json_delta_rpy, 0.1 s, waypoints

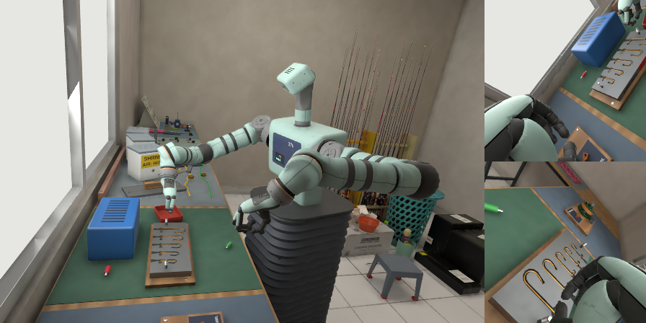R 564 -1 85, 0 -1 -100, 25 97 -1, 1, tips 15 30 90, 15 50 92, 6 36 60. L 489 400 216, 0 0 -100, -90 43 0, 1, tips 15 -29 90, 15 -50 92, 5 -36 62. Base. Camera 819 903 569, -48 -83 -29, -88 46 12

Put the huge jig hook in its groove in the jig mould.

{"right": {"position": {"x": -10.8, "y": -151.2, "z": 10.8}, "rotation": {"roll": -3.9, "pitch": 1.2, "yaw": 9.6}, "thumb": {"thumb_x": 0.0, "thumb_y": -0.7, "thumb_z": 0.0}, "index": {"index_x": 0.8, "index_y": -0.3, "index_z": 0.2}, "middle": {"middle_x": -0.2, "middle_y": 0.0, "middle_z": 2.7}}, "left": {"position": {"x": -0.1, "y": -1.3, "z": 0.5}, "rotation": {"roll": 0.0, "pitch": 0.0, "yaw": -0.4}, "grip": 0.00, "thumb": {"thumb_x": 0.0, "thumb_y": -0.4, "thumb_z": 0.0}, "index": {"index_x": -0.2, "index_y": 0.6, "index_z": 0.0}, "middle": {"middle_x": 0.9, "middle_y": -0.2, "middle_z": -0.3}}, "base": {"forward": -0.1, "left": 0.0, "turn_left": 0.0}}
